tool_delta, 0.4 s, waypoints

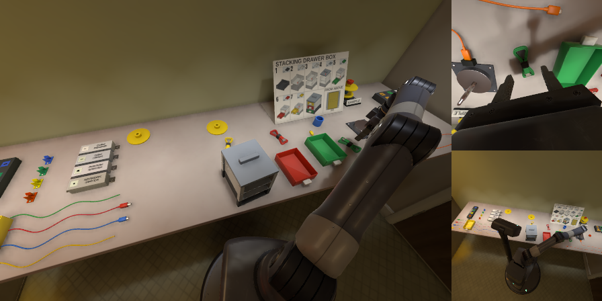R 587 523 523, -9 99 11, -78 0 -63, 60. Base. Camera 613, 0 77 64, 100 0 0

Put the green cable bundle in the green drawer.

R504492503501500503500 B500500500
